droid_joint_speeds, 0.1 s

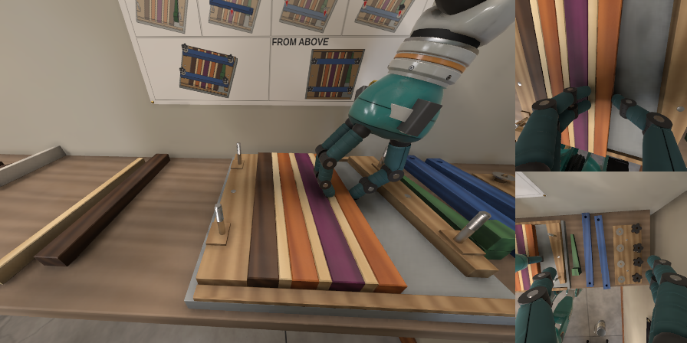R joints 73 93 -42 114 -82 90 -54, 435 -354 253, 25 3 -97, 10 -99 0, 126, tips 0 -75 146, 12 74 147, -12 74 147. L joints 115 7 -105 69 -68 77 -6, 417 -83 50, -2 24 -97, 10 -97 -24, 29, tips 0 24 145, 12 -22 146, -12 -22 146. Torso joints 478. Base. Head 9 33. Camera 196 13 211, 83 13 -55, 15 -99 0

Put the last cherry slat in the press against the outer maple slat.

[0.00, -0.01, 0.00, -0.01, -0.01, 0.00, 0.00, 0.00, 0.000, 0.000, 0.000, 0.000, 0.000, 0.000, 0.000, 0.000, 0.000, 0.07, 0.02, 0.07, -0.04, 0.05, 0.10, -0.05, 0.76, 0.000, 0.000, 0.000, 0.000, 0.000, 0.000, 0.000, 0.000, 0.000, 0.000, 0.000, 0.000, 0.00, 0.00, 0.00]
